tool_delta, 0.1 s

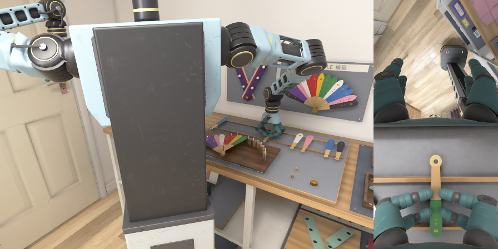R 371 528 1021, 0 100 0, -80 0 59, 6, tips 19 -11 109, 19 12 109, -19 14 109, -19 -13 109. L -448 157 875, 0 100 0, 99 0 16, 112, tips 19 66 131, 19 -66 131, -19 -66 131, -19 66 131. Base. Camera 1322, -2 40 92, 100 5 0

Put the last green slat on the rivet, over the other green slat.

R515505477500500504494t500503498i500496497m500496497r500504497 L500500500500500500500 B500500500
